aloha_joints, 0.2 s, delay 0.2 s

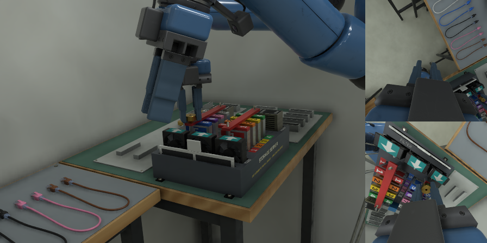R joints -46 37 58 0 -95 -87, 475 192 129, 0 0 -100, 74 68 0, 23. L joints 50 0 131 0 -111 0, 322 503 238, 22 26 -94, 77 -64 -1, 25. Torso joints 830. Base. Camera 48 850 352, 54 -79 -29, -84 -55 -7
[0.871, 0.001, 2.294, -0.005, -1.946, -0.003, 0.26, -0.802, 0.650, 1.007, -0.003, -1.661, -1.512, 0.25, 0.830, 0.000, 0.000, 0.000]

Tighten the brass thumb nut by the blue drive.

[0.872, 0.001, 2.293, -0.004, -1.945, -0.004, 0.26, -0.803, 0.652, 1.005, -0.001, -1.661, -0.657, 0.17, 0.830, 0.000, 0.000, 0.000]
